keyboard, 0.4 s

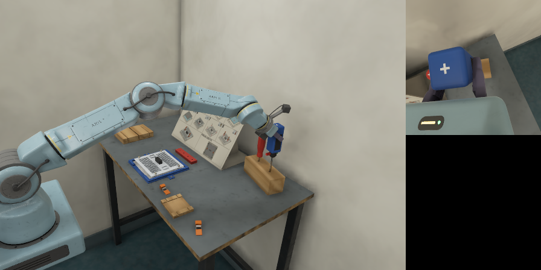R 299 452 954, 71 64 29, 37 0 -93, 41. Base. Camera 1481, 2 43 90, 100 -4 0

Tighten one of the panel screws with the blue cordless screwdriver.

> a10 r38 w4 i4 q2 x9
